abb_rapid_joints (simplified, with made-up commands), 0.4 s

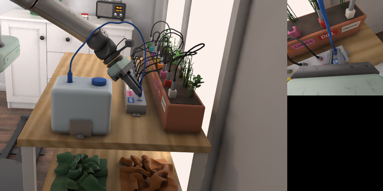R joints 68 68 62 106 -130 38 86, 648 -252 75, 67 -22 -71, -31 -95 0, 13. Torso joints 517. Base. Camera 540 -1276 470, 12 92 -37, 99 -9 10
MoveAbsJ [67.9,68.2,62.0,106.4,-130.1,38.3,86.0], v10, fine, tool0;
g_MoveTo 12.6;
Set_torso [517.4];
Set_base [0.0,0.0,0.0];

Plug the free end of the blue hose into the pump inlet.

MoveAbsJ [67.9,68.9,62.0,106.6,-132.0,39.0,87.0], v10, fine, tool0;
g_MoveTo 0.4;
Set_base [0.0,-0.2,0.0];
